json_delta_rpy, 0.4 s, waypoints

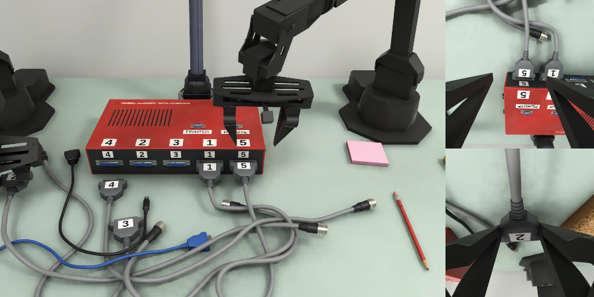R 332 -319 45, -48 -10 -87, 21 -98 -1, 40. L 326 116 133, -15 -3 -99, 1 -100 3, 64. Camera 833 50 480, -81 2 -59, 1 100 1

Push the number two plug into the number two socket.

{"right": {"position": {"x": 13.9, "y": 28.4, "z": 27.1}, "rotation": {"roll": -0.2, "pitch": 0.0, "yaw": -1.9}, "grip": 0.54}, "left": {"position": {"x": 0.0, "y": 0.0, "z": -0.1}, "rotation": {"roll": 0.1, "pitch": 0.1, "yaw": 0.0}}}
